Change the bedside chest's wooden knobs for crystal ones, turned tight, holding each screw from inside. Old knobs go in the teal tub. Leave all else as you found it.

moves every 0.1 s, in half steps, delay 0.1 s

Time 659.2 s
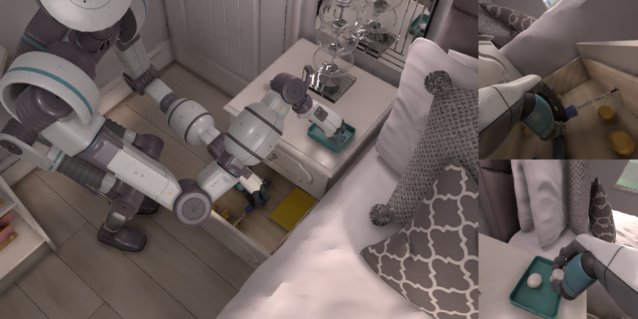C555 R566823501520595524576500435021t523537653i535577655m509579654e456819435 L505910487520597483423526558025t521466653i533423654m509420654e396851594

hold
R500502500
R500506500
R500508500
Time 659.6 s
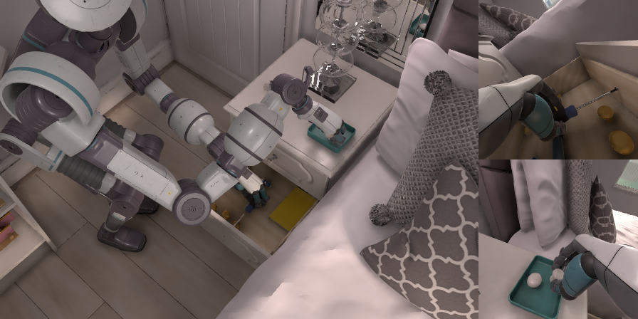C555 R567824501520595524576500435021t523537653i535577655m509579654e456819435 L505910487520597483423526558025t521466653i533423654m509420654e396851594

R498510501
R498510501
R500508500
R500508500
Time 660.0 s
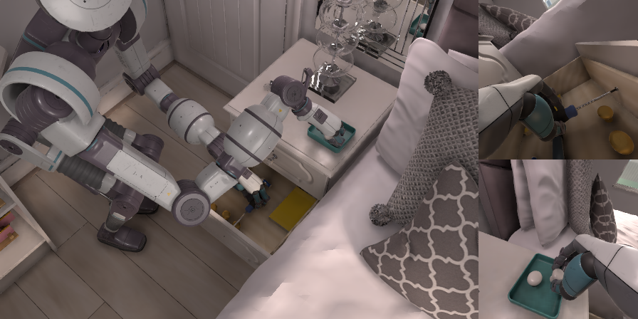C555 R566826501520595524576500435021t523537653i535577655m509579654e455820435 L505910487520597483423526558025t521466653i533423654m509420654e396851594

R500508500e497500495
R499506498e499500494
R499502498e500500496
hold
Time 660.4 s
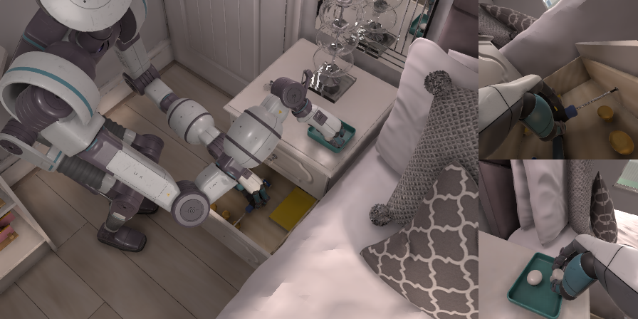C555 R566827501520595524576500435021t523537653i535577655m509579654e455820434 L505910487520597483423526558025t521466653i533423654m509420654e396851594

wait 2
R500500500500502500500t502518495i497489497m499491497
Rt500499500i500499500m500499500
Ri500501500m500501500
hold
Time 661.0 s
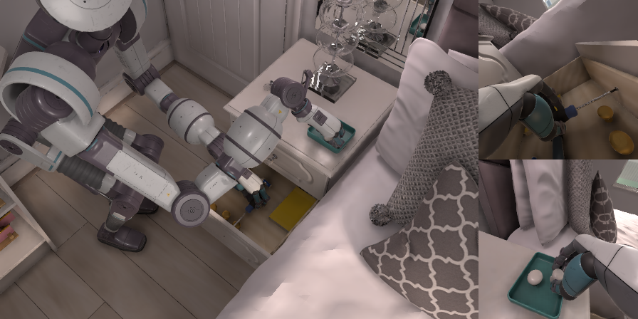C555 R566827501520595523576500435025t522534653i535578655m509579655e455820435 L505910487520597483423526558025t521466653i533423654m509420654e396851594

Rt500501500i500501500m500501500
R500494500t500500499i500501500m500501500
R495466498t500496500i500505500m500505500
R485438502t500493500i499510499m500509500
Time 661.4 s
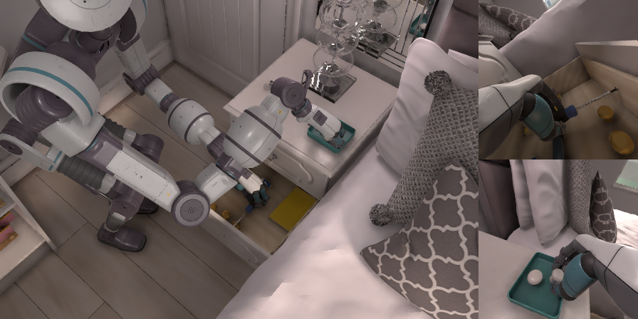C555 R566826501520595523576500435027t522534653i535580655m509581655e455819435 L505910487520597483423526558025t521466653i533423654m509420654e396851594

R462444526t499494500i499508499m500507499e508492507
R441468554500498500500t499498501i499504500m500502500e500504521
R430492571i499500500e492516532
R428506577t500501500e488522541
